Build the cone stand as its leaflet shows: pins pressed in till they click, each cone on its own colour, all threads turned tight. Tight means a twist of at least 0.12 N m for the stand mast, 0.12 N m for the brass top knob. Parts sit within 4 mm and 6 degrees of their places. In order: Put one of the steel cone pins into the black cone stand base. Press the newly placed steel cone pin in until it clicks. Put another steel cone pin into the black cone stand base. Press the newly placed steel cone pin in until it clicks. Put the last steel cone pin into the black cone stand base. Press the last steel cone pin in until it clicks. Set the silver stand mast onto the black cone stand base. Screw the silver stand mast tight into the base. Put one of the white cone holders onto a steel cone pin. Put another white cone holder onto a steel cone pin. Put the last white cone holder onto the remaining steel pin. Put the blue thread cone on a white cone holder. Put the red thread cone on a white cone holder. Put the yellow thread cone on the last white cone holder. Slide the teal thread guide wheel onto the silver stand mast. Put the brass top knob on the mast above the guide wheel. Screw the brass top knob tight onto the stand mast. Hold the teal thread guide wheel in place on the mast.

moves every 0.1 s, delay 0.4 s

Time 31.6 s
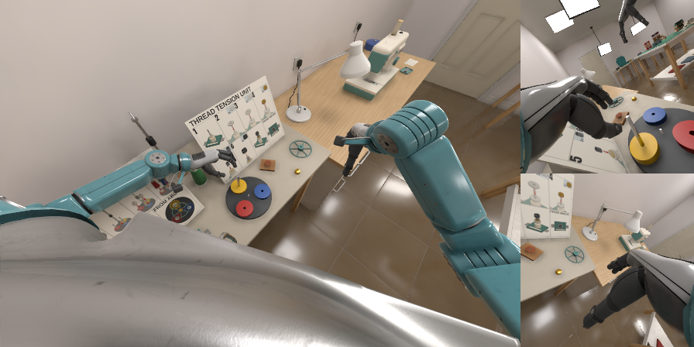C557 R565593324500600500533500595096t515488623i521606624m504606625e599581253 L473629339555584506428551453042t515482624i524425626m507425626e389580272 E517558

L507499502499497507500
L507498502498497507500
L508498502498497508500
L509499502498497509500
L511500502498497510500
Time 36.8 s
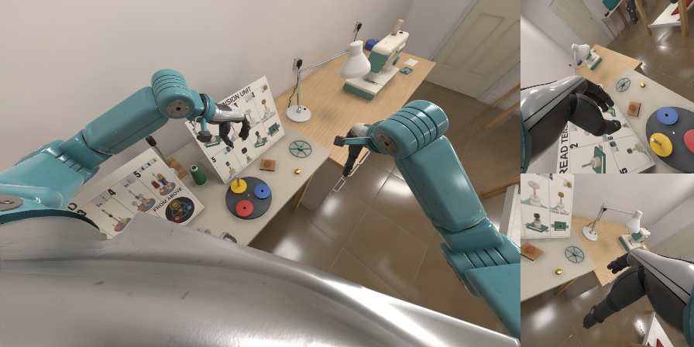C557 R565593324500600500533500595096t515488623i521606624m504606625e599581253 L483589343504600503422505437030t515476625i524431625m507431625e398565303 E517558

L454527510499513503500
L454528510499513503500
L454528510499513503500
L454529510499512503500
L454529509499511502500
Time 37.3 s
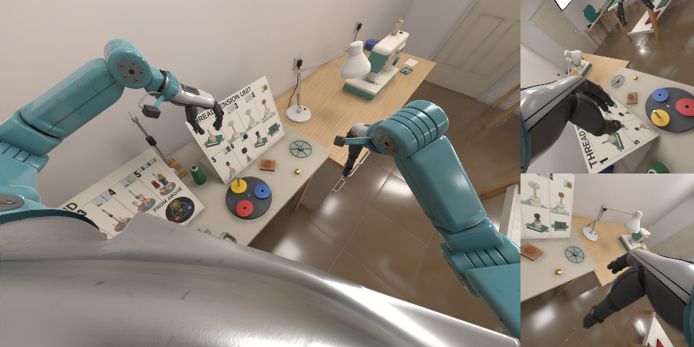C557 R565593324500600500532500595096t515488623i521606624m504606625e599581253 L460589349499600500410499457030t515476625i524431625m507431625e384554293 E517558

L455529508500508500500
L455531507502503496500
L456532506503498493500
L462529504503493490500
L468526500504490489500
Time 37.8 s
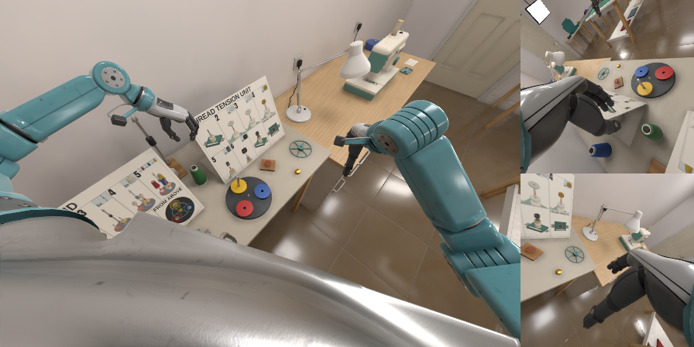C557 R565593324500600500532500595096t515488623i521606624m504606625e599581253 L436605354496600498403496477030t515476625i524431625m507431625e381553289 E517558

L466523493505488490500
L460520485504487491500
L457514477502489495500
L457509470500492500500e489494470
L458504467498495503500e490491471
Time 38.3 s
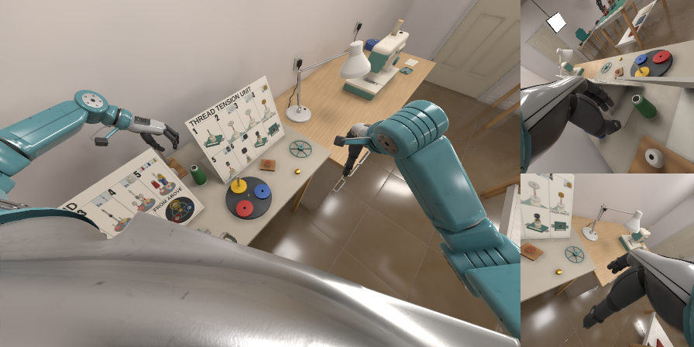C557 R565593324500600500532500595096t515488623i521606624m504606625e599581253 L417619357511599503405512470030t515476625i524431625m507431625e379556284 E517558

L459503465497496504500
L460504466497497505500
L464507469497497505500
L478515481
L493523493
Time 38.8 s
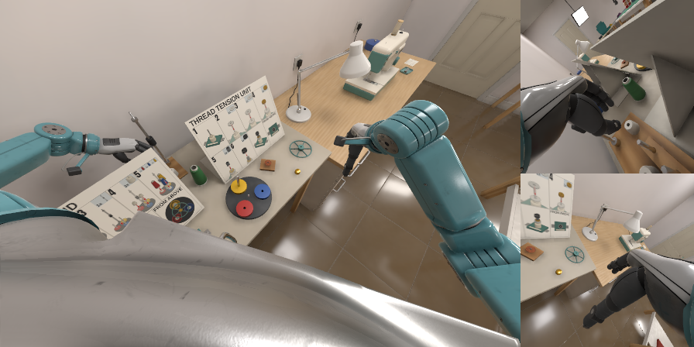C557 R565593324500600500532500595096t515488623i521606624m504606625e599581253 L393625344516598509413519454030t515476625i524431625m507431625e373554266 E517558

L500525499499500501500e504509509
L501522500e504507508
L500513500
hold
hold
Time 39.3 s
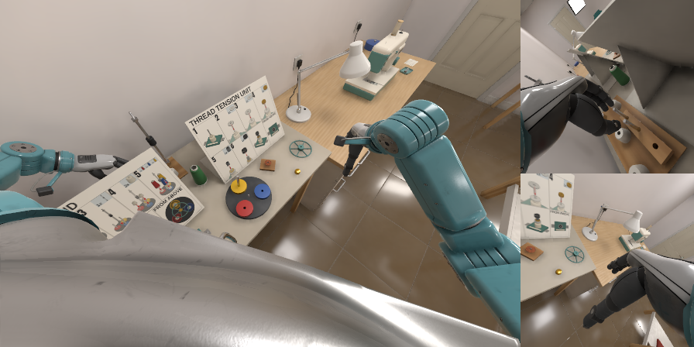C557 R565593324500600500533500595096t515488623i521606624m504606625e599581253 L380632333511599507414513450030t515476625i524431625m507431625e373558262 E517558

hold
L499509500t500494500i500505500m500505500
L499517499
L499523499i500505500m500505500
L499525500t500495500i500505500m500505500
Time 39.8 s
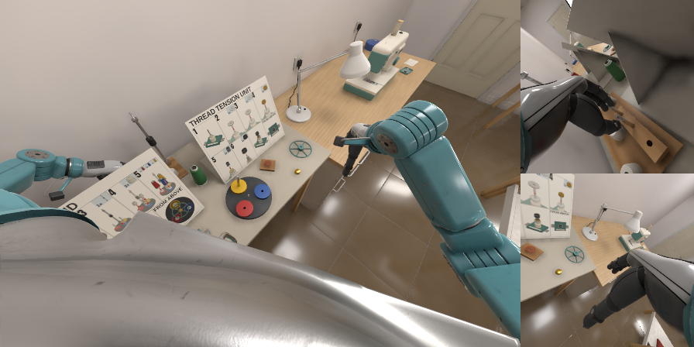C557 R565593324500600500533500595096t515488623i521606624m504606625e599581253 L380637333510599506414512450030t515476625i524431625m507431625e374559263 E517558

L500523500t499496500i500505500m500505500
L500518500t499495500i500505500m500505500
L500510500t500495500i500506500m500505500
L500503500t500495500i500506500m500505500
Lt500495500i500506500m500505500
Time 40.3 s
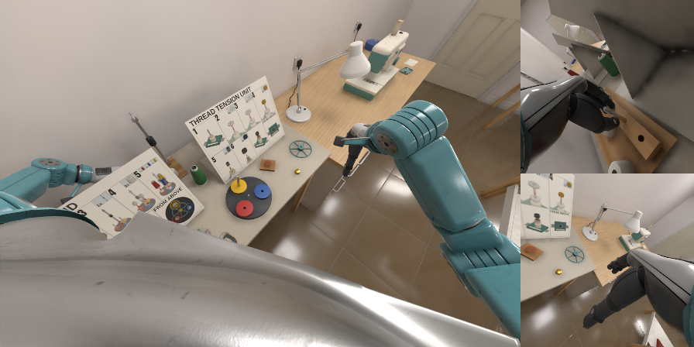C557 R565593324500600500533500595096t515488623i521606624m504606625e599581253 L380649333511599506414512450015t516468625i524438626m507438625e379568267 E517558

Lt500495500i500506500m500505500
Lt500498499i500502499m500501499
Lt501494497i499502498m500502498
L500501500t501492497i499502498m499503498
Li499503499
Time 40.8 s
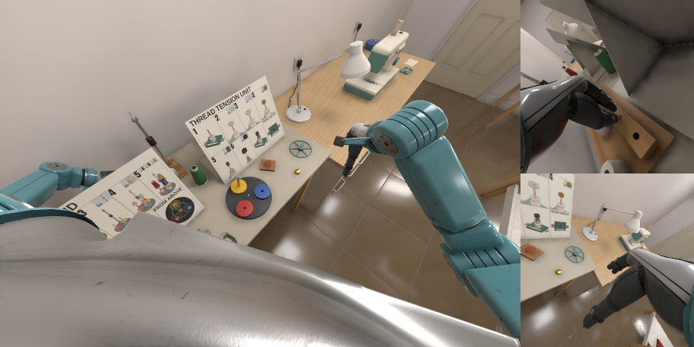C557 R565593324500600500533500595096t515488623i521606624m504606625e599581253 L380651333511599506414512450003t515463625i524446626m507444626e380570269 E517558

hold
Lt500496499m500503499
L500498500t500497499
L500489500m500502499
L499478500t500496499i499503499
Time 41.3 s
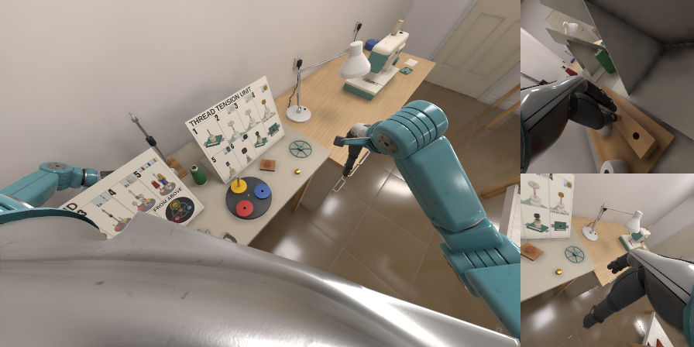C557 R565593324500600500533500595096t515488623i521606624m504606625e599581253 L380651333510599506414512450001t515461624i524445626m506445625e380570269 E517558

L500471500e486476490
L501469501e486474491
L503469502
L505469504
L508470507500501499500
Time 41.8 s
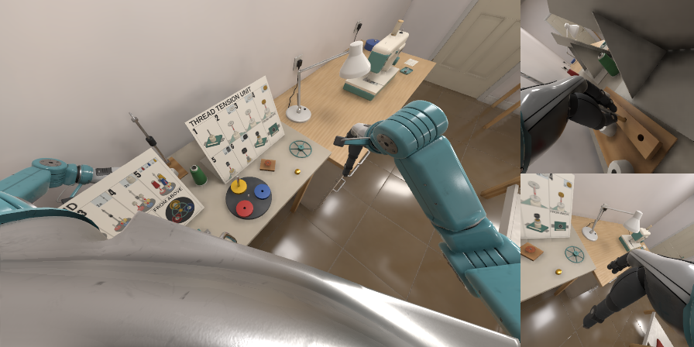C557 R565593324500600500533500595096t515488623i521606624m504606625e599581253 L380645333510599506414512450001t515462624i524446626m506446625e378566266 E517558

L512474512500502499500
L520479520500503500500e498487512
L527485526500504500500e500487521
L529494528500504500500e503490526
L526502526500503500500e505495528
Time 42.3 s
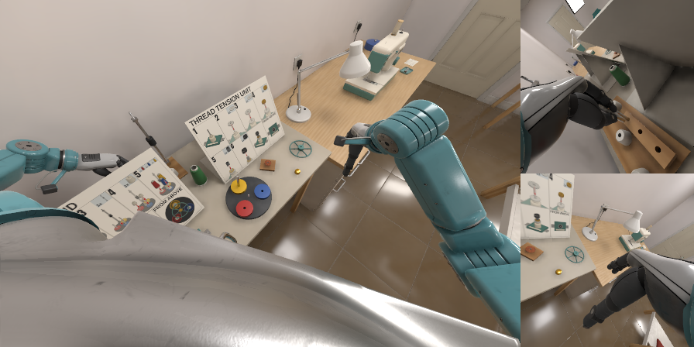C557 R565593324500600500533500595096t515488623i521606624m504606625e599581253 L382629335511599506414512451001t515462624i524446626m506446625e372554262 E517558

L524506523500503500500t500494498i499504499e508506523
L529505523501504499500t501493498e511521518
L536504524501506499500e516531517
L544501522500509500500m500503499
L550494517500513500500t501494499
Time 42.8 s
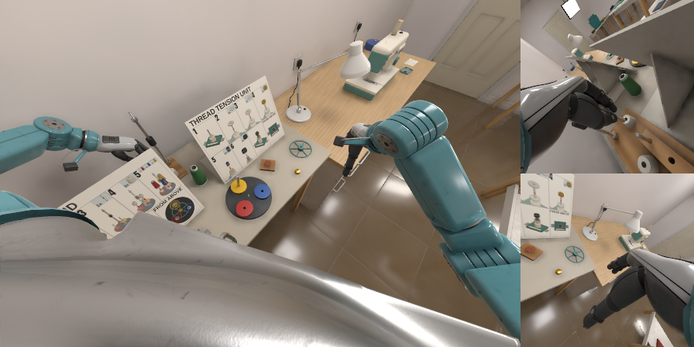C557 R565593324500600500533500595096t515488623i521606624m504606625e599581253 L398625349510599505411511457001t515462624i524446626m506446625e374550276 E517558

L552488508501516500500t501495499i500503499m500502499
L552482499501517500500t501496499
L551479492500517499500
L550478488500517499500
L550481486500515500500
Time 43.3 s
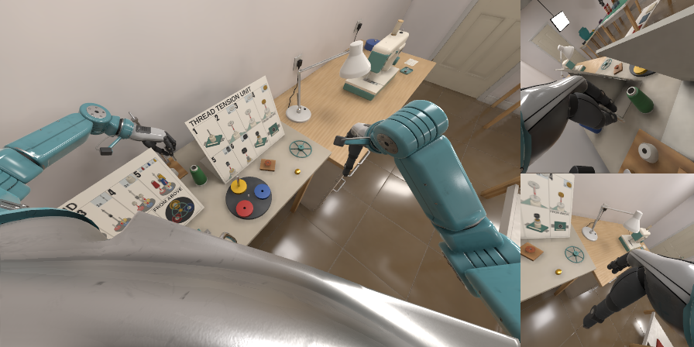C557 R565593324500600500533500595096t515488623i521606624m504606625e599581253 L419625357512599503405512472001t515461625i524446626m506446625e381561284 E517558

L551485486500512500500
L552490485500508499500
L552496484500504499500
L552502483500500499500
L552508483500495499500
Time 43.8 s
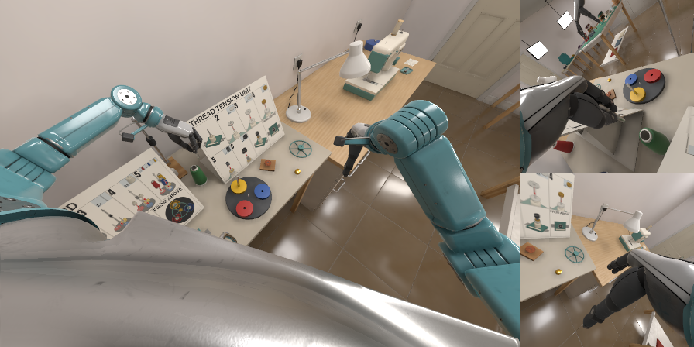C557 R565593324500600500533500595096t515488623i521606624m504606625e599581253 L449614351511599500401511504001t515462625i524446626m506445625e388565292 E517558

L552513483500491499500
L550517484500489499500t500494498
L549520484500487500500t500493498i499504499m500503499
L549521483500486500500
L546524484500486499500t501493498i498505498m500504499
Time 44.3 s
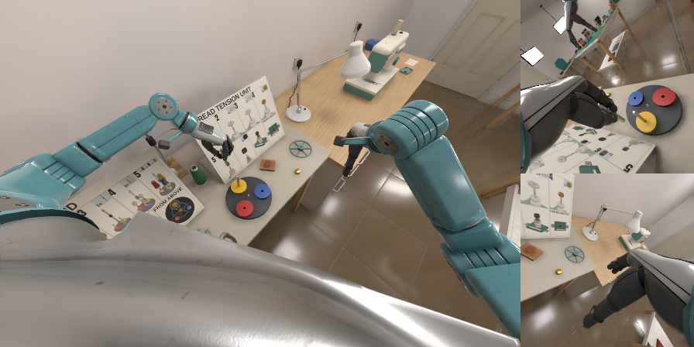C557 R565593324500600500533500595096t515488623i521606624m504606625e599581253 L476616341512599500401512500001t515462625i524446626m506445625e396573294 E517558

L541529486500488499500
L529533490501491500500
L513534495
L502531499
L498528500
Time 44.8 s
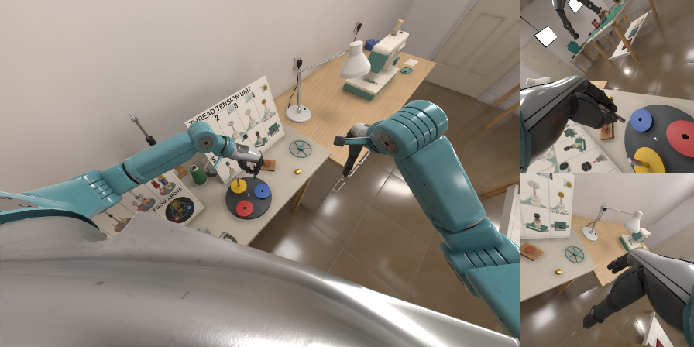C557 R565593324500600500533500595096t515488623i521606624m504606625e599581253 L501628332512599502403512477000t515461624i524447626m506446626e410587292 E517558

L499520500
L500510500
hold
hold
hold
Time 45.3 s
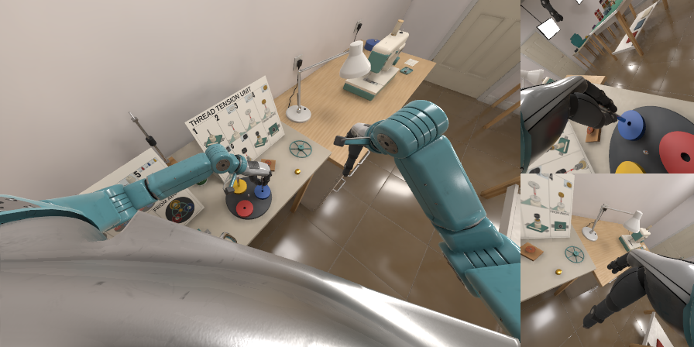C557 R565593324500600500533500595096t515488623i521606624m504606625e599581253 L504643331512599503404512473000t515461624i524447626m506446626e414592288 E517558

L500501500499500501500
L500502500499500503500
L501503499500500504500
L501505499500500502500
L500505500
L499506500
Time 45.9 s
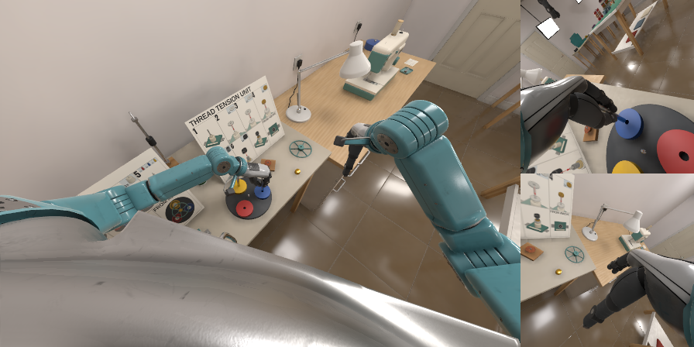C557 R565593324500600500533500595096t515488623i521606624m504606625e599581253 L504644331511599503404511473000t515461624i524447626m506446626e415592288 E517558

L500506500
L500504500
hold
Li499503499m500504498
L499502500
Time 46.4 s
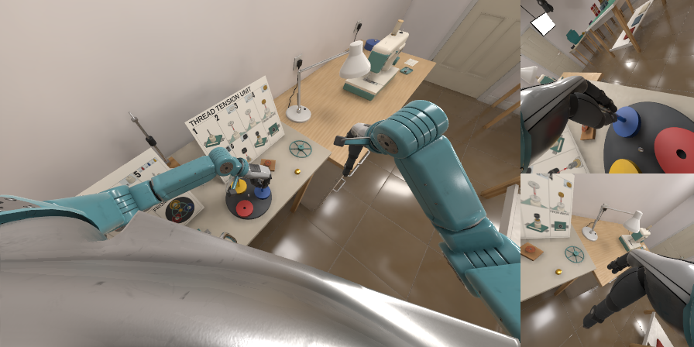C557 R565593324500600500533500595096t515488623i521606624m504606625e599581253 L504647331508600503404508473000t515461624i524447626m506446626e416593288 E517558

L500500500
hold
hold
hold
hold
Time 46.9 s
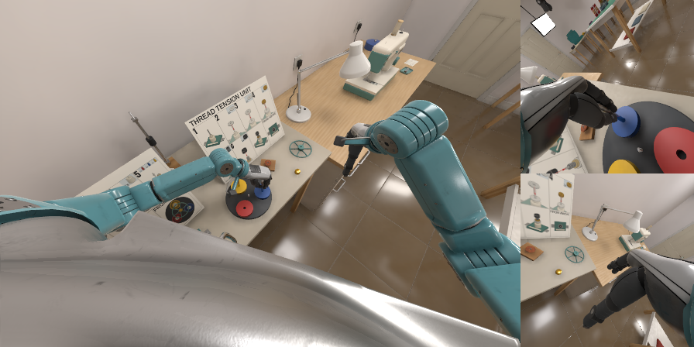C557 R565593324500600500533500595096t515488623i521606624m504606625e599581253 L505647331508600503404509473000t515461624i524446626m506446625e416593288 E517558

hold
L500496500
L499492500
L500493500
L500497500
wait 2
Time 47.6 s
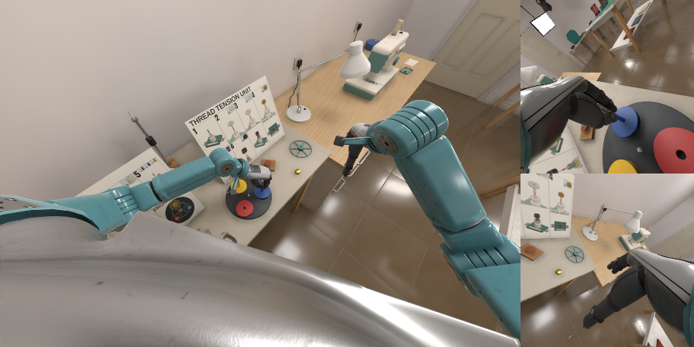C557 R565593324500600500533500595096t515488623i521606624m504606625e599581253 L505647330508600503404508473000t515461625i524446626m506446625e416593288 E517558

hold
L500499499
L501500499
L500503499
L500505500
L500506500
L500504500
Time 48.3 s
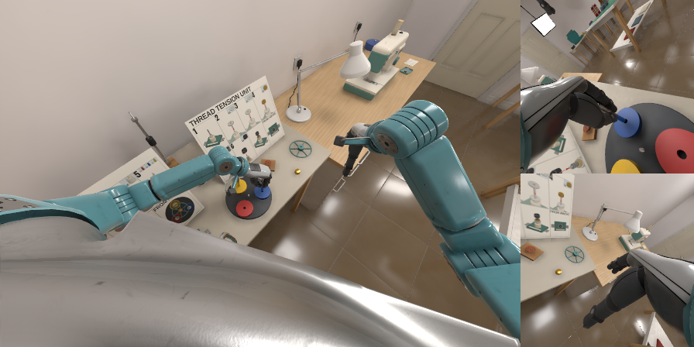C557 R565593324500600500533500595096t515488623i521606624m504606625e599581253 L504645330508600503404508473000t515461625i524446626m506446625e416592288 E517558

hold
hold
L500503500t501492497i499505498
L500507500t501487495i499507497m500506497
L499512500
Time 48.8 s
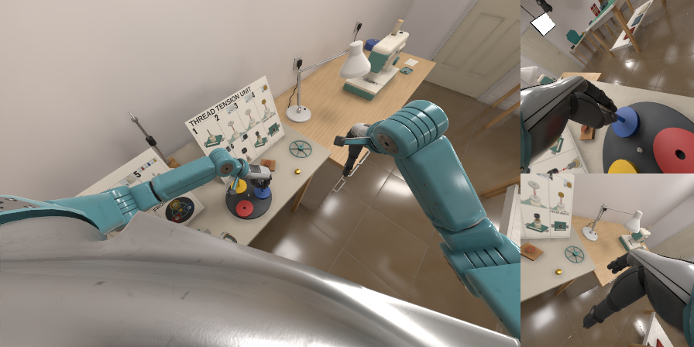C557 R565593324500600500533500595096t515488623i521606624m504606625e599581253 L505647330508600503404508473000t515461625i524446626m506446625e416593288 E517558

L497516499
L497513499
hold
hold
L499508499
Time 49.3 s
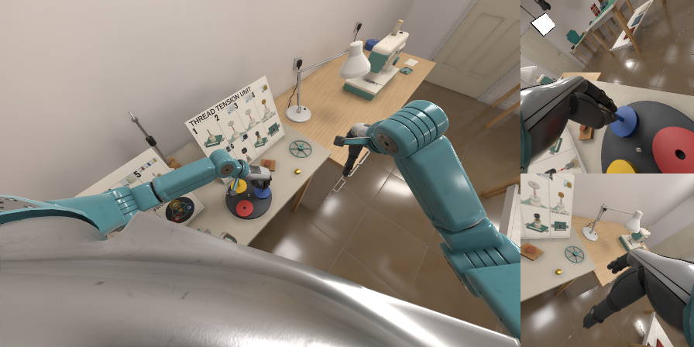C557 R565593324500600500533500595096t515488623i521606624m504606625e599581253 L505649331509600503404509473000t515460624i525447625m506446625e417593287 E517558

L498509499
hold
hold
L500502499t501496498i499503499m500501499
L499498499t500501500i500501500m500501500
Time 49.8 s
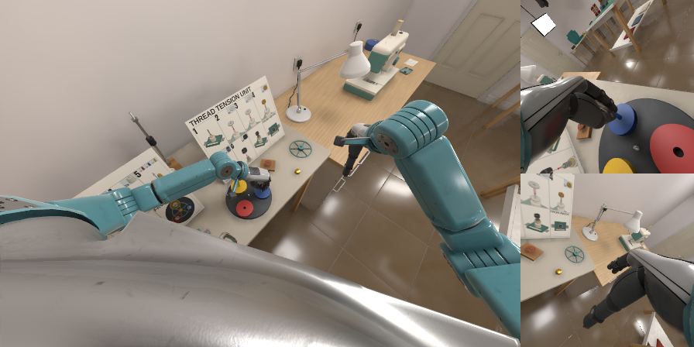C557 R565593324500600500533500595096t515488623i521606624m504606625e599581253 L504651331509600503404509473000t515457623i525448625m506449623e417594287 E517558

L500497500i500499500m500499500
Lt500502501i500499500m500499500
Lt500502500i500498499m500498499
Lt500503500i500497499m500497499
Lt500510501i500489500m500489501
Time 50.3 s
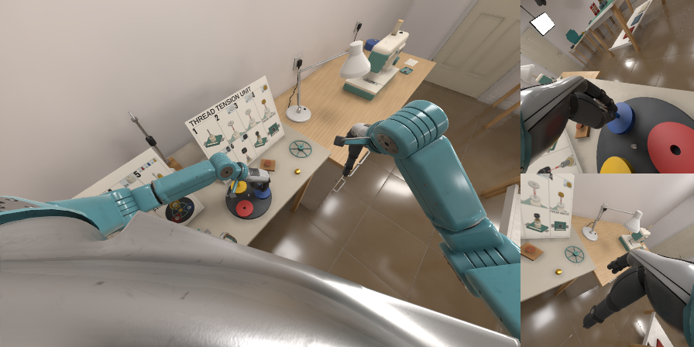C557 R565593324500600500533500595096t515488623i521606624m504606625e599581253 L503651330508600503404508473000t515457623i526447625m506448624e416593287 E517558

Lt500511501i499487500m500486501
Lt500510501i498487500m501485502
Li497494500
Li499500501m500499501
Li500503500m500503500
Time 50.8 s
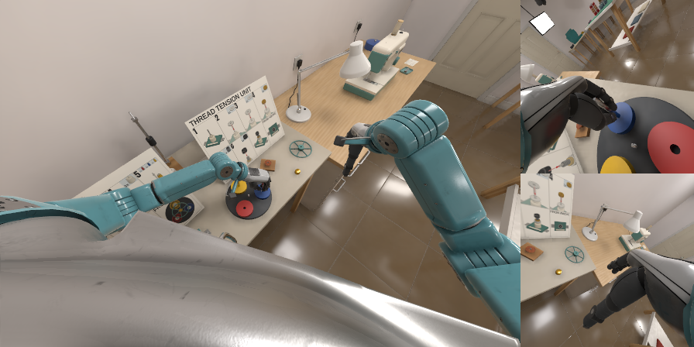C557 R565593324500600500533500595096t515488623i521606624m504606625e599581253 L504651330508600503404508473007t515463623i526440625m506443624e417593287 E517558

L499498500t500506500i500499500m500499500
L500487500499500501500t500511501i500492500m500492500
L501475500
L504467501499500501500t500507500
L508468502i500498500
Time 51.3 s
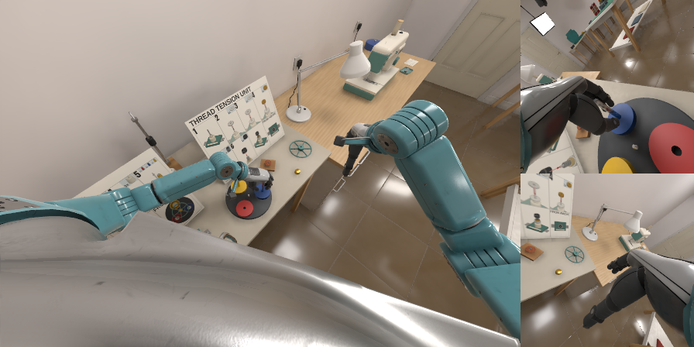C557 R565593324500600500533500595096t515488623i521606624m504606625e599581253 L504651330508600503404508473023t515471624i524433625m506433625e416593287 E517558

L518478505499500501500
L526490507
L521499506500500501500
L511504503
L503506501
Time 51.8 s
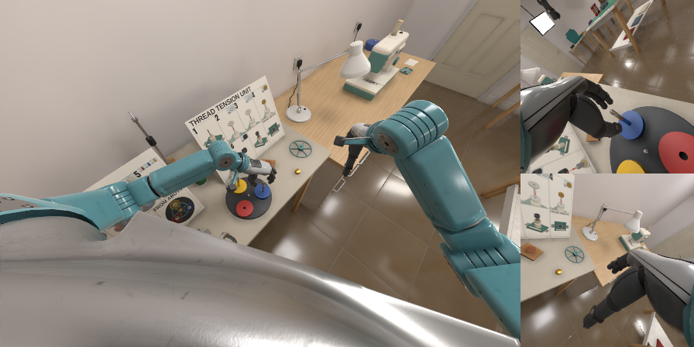C557 R565593324500600500533500595096t515488623i521606624m504606625e599581253 L506637331506600502404507473042t515482624i524425625m506424625e418591292 E517558

L501505500
L499505500
L497505500
L496505500
L496505500
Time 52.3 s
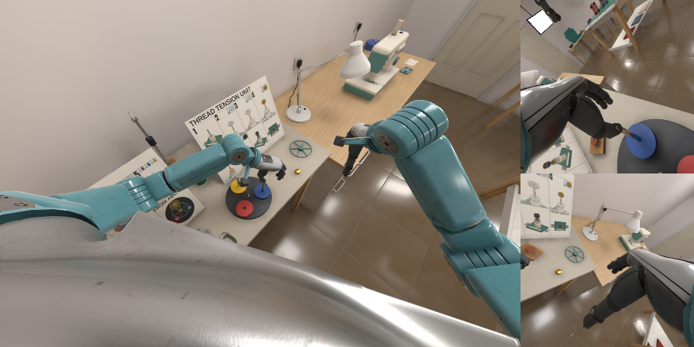C557 R565593324500600500533500595096t515488623i521606624m504606625e599581253 L514637333505600502404506473042t515482624i524425625m506424625e425592294 E517558

L497509500t499501501
L498513500
hold
L497513499t498503501
Lt498504501
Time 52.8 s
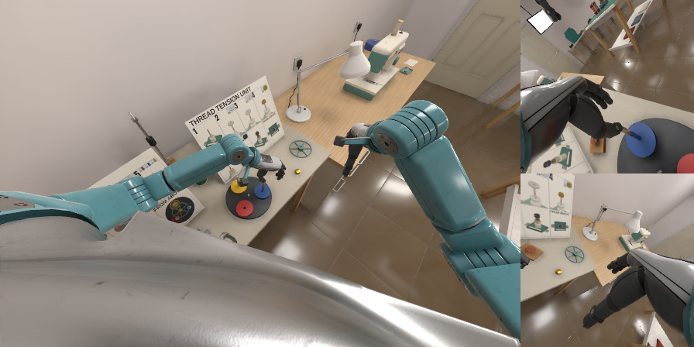C557 R565593324500600500533500595096t515488623i521606624m504606625e599581253 L513637333505600502404505473041t516481624i524425625m506424625e424592294 E517558

Lt498505501
Lt497506501
L496513499
L495513499t497507501
L494512499
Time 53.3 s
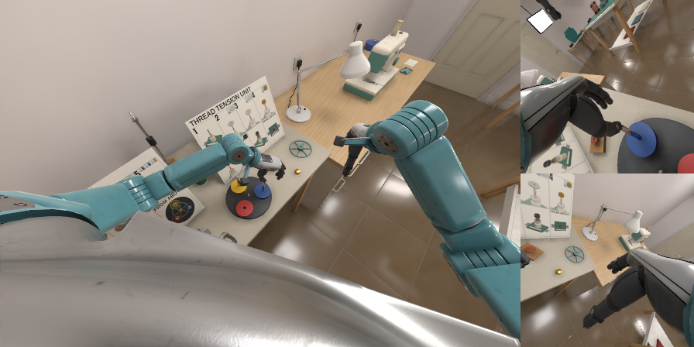C557 R565593324500600500533500595096t515488623i521606624m504606625e599581254 L513637334505600501404505473039t516479624i524425625m506424625e424592294 E517558

L494511499t497508501
L495509499
L496508499t498507501
hold
L497508499t499505501
hold
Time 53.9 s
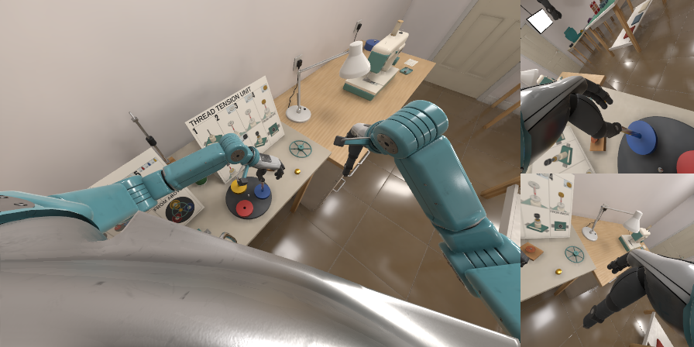C557 R565593324500600500533500595096t515488623i521606624m504606625e599581254 L512637334505600501404505473042t514482624i524425625m506424625e423592294 E517558

hold
Lt500502501
L498508499t500501500
L499507499
L499506499t501500500
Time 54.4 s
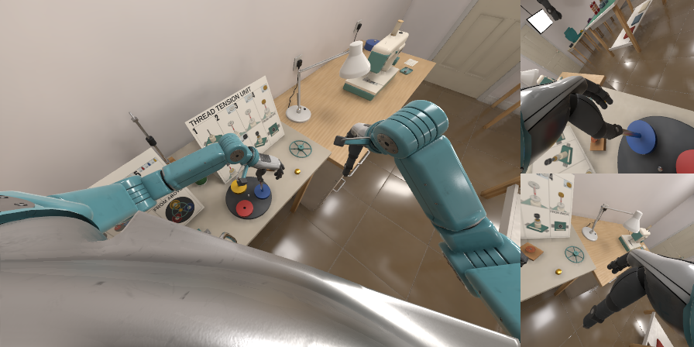C557 R565593324500600500533500595096t515488623i521606624m504606625e599581254 L512637334505600501404505473045t514485625i524425625m506424625e423592294 E517558

L500504499
L500502499t501499500
L500501500t500498500
L499498500
L499496500t500498499
L500496500
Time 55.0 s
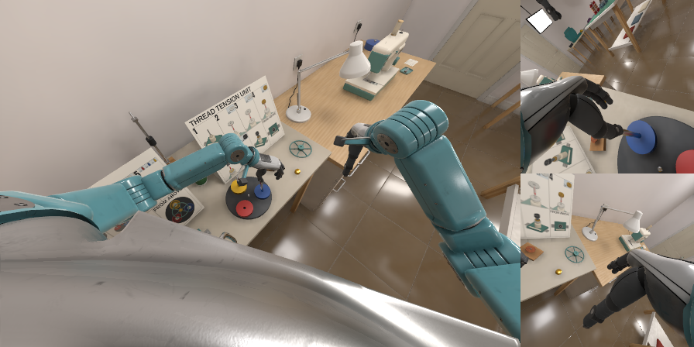C557 R565593324500600500533500595096t515488623i521606624m504606625e599581253 L512637333505600501404505473045t515484625i524425625m506424625e423592294 E517558

L500498500
hold
hold
L500487500t500498500i500503500m500503500
L498473500t500496500i500505500m500505500
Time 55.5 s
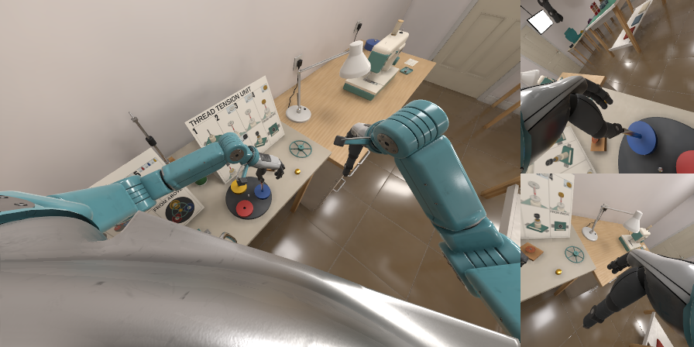C557 R565593324500600500533500595096t515488623i521606624m504606625e599581253 L512636333505600501404505473042t515482624i524425625m506424625e423592294 E517558

L491461503500502500500i500505500m500505500
L482456505500504499500t500496500i500504500m500504500
L469461508500506498500t500501500i500501500m500501500
L458470511500509497500t501493499i500504499m500504499
L451481513500510496500t500499500i500501500m500501500
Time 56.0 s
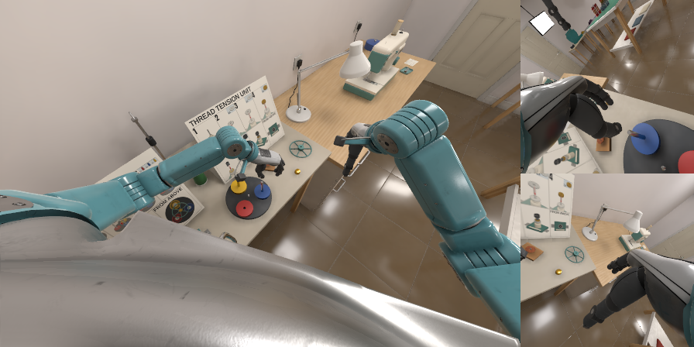C557 R565593324500600500533500595096t515488623i521606624m504606625e599581253 L510625334505600502404506474036t515479624i524429625m506428625e421589297 E517558

L448488514500511496500t500496499i500502499m500503499
L447492515500511496500t501489498i499506499m500506498
L447492515500511496500t500500501i500499500m500499500
L446493514500510496500
L446493514500509496500
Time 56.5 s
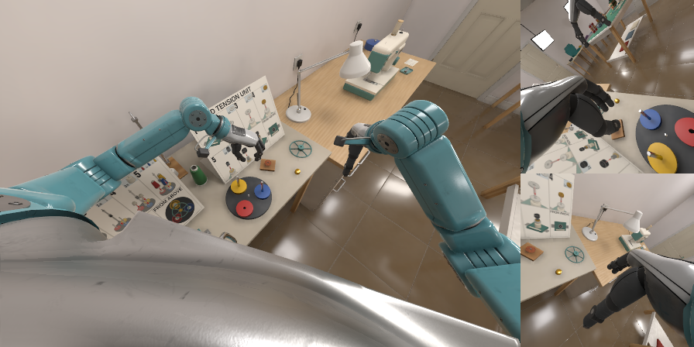C557 R565593324500600500532500595096t515488623i521606624m504606625e599581253 L489611340511599501401511490028t515475624i524432625m506432625e403577298 E517558

L446496513500506496500
L446499513500502497500
L446502511500496498500t500501500
L446505510500492498500
L446508508500488498500
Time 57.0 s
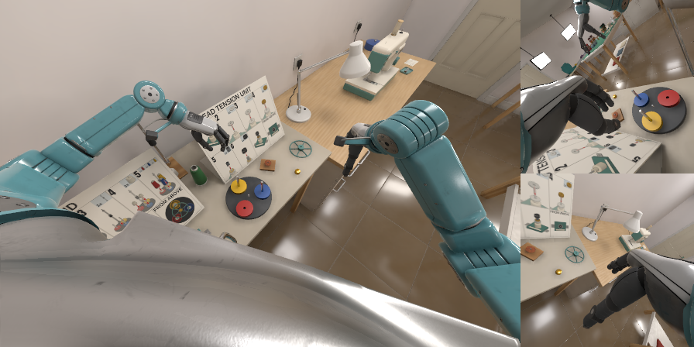C557 R565593324500600500532500595096t515488623i521606624m504606625e599581253 L461607348520598499402520506029t515475625i524431625m506431625e391568293 E517558

L447510506500485499500
L447513503500484500500
L448515498499484501500
L449516492499484502500
L450517487499485504500
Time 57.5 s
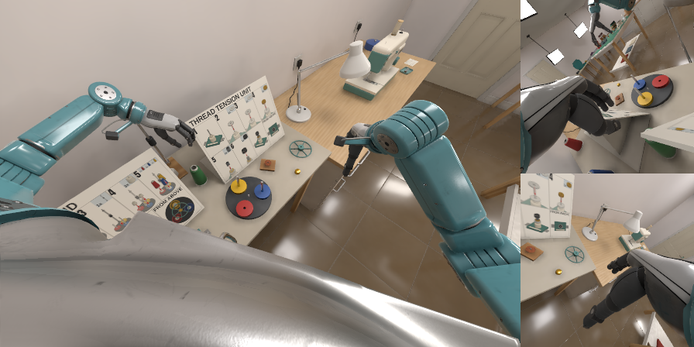C557 R565593324500600500532500595096t515488623i521606624m504606625e599581253 L432610354524597503404525490030t515476625i524431625m506431625e382562285 E517558

L453519482498487505500
L456521479498488506500
L458522477497489506500
L462523478497490505500
L476525486498494504500
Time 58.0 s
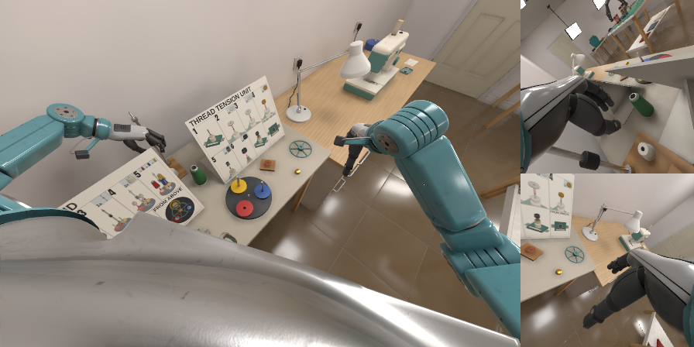C557 R565593324500600500532500595096t515488623i521606624m504606625e599581253 L404619350519598507409520463030t515476625i524431625m506431625e376558273 E517558

L492526495
L499525500
L500522501
L501513500
L501505500
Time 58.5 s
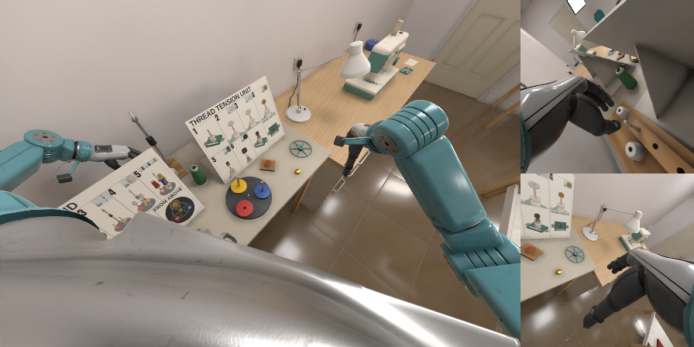C557 R565593324500600500533500595096t515488623i521606624m504606625e599581253 L389630342511599506414513450030t515476625i524431625m506431625e375560266 E517558

L500501500
hold
hold
Le497493502
Le493483506
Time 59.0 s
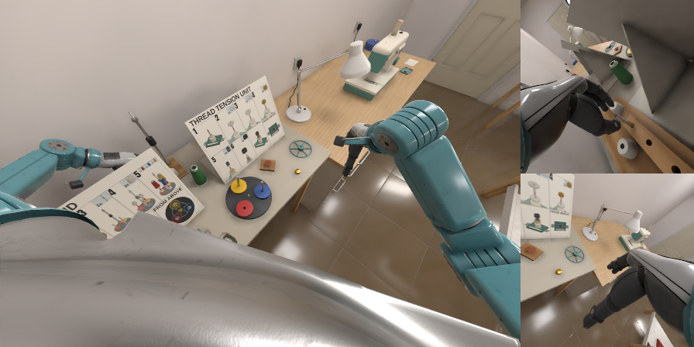C557 R565593324500600500533500595096t515488623i521606624m504606625e599581253 L389638342511599506414512450030t515476625i524431625m506431625e378565268 E517558

Le492479509
Le494479510
Le495480512
Le497482510
Le498484511
hold
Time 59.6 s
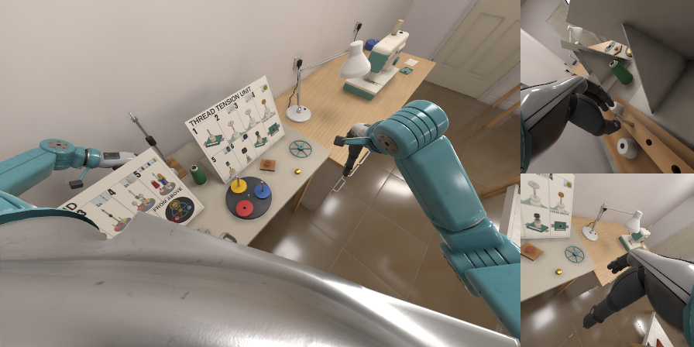C557 R565593324500600500533500595096t515488623i521606624m504606625e599581253 L389637342510599506414512450030t515476625i524431625m506431625e375560270 E517558

Le499495505
hold
hold
hold
L500507500t500497499m500501500
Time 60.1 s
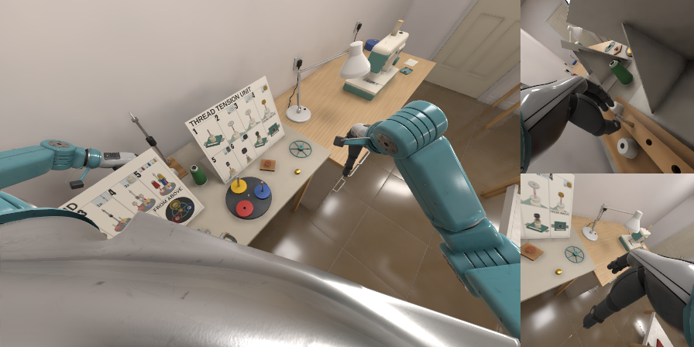C557 R565593324500600500533500595096t515488623i521606624m504606625e599581253 L389638342510599506414512450030t515476625i524431625m506431625e374551275 E517558

L500516500t500494499i500504500m500504500e506523497
L500522500t500494500
L501524500t500496500m500504500
L501522501t500497500i500504500m500504500
L501517500t500497500i500504500m500504500
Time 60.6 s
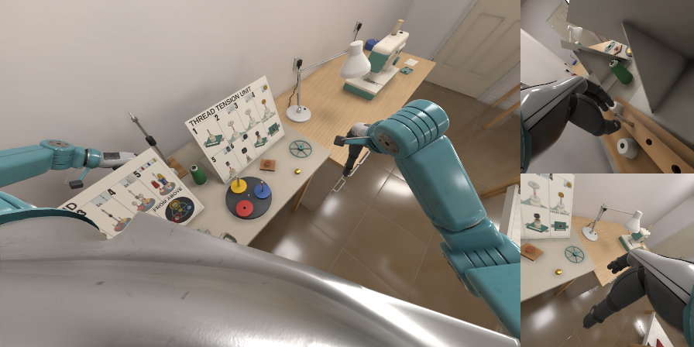C557 R565593324500600500533500595096t515488623i521606624m504606625e599581253 L389639342510599506414512450028t515474624i524431625m506431625e375555275 E517558

L500509500t500497500m500504500
Lt500497500i500504500m500504500
Lt500496500i500504500m500504500
Li500504500m500505500
Lt500496500i500504500m500505500
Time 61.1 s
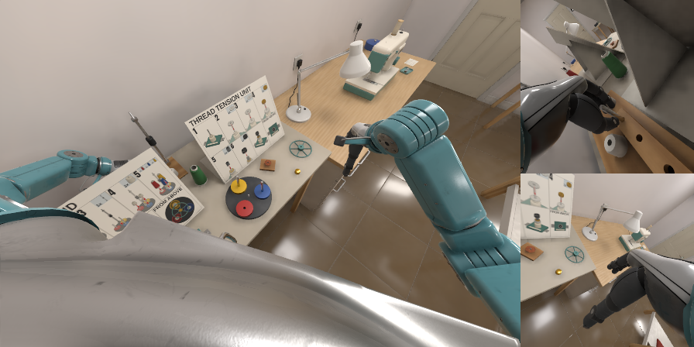C557 R565593324500600500533500595096t515488623i521606624m504606625e599581253 L389650342511599506414512450016t515468624i524438625m506438625e380565276 E517558

Lt499496500i500504500m500505500
Lt499496500i500504500m500505500
Lt500501500m500505500
Lt501497499i499501499m500501499
Lt501493497i499502499m500501498
